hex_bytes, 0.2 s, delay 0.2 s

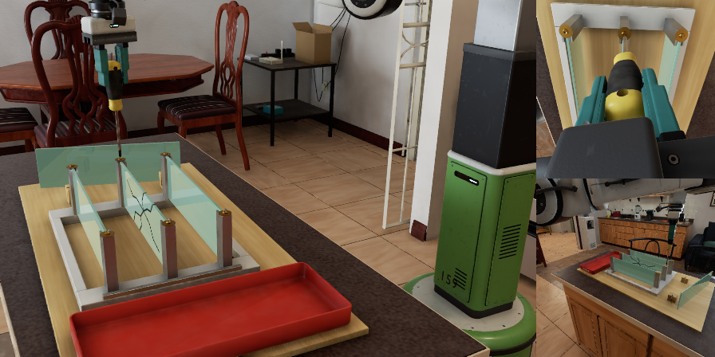R -314 241 1224, 0 100 1, 78 -1 62, 31. Base. Camera 551, 0 35 94, 100 -1 0

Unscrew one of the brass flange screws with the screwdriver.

8057F980A80F80F364C47800800800
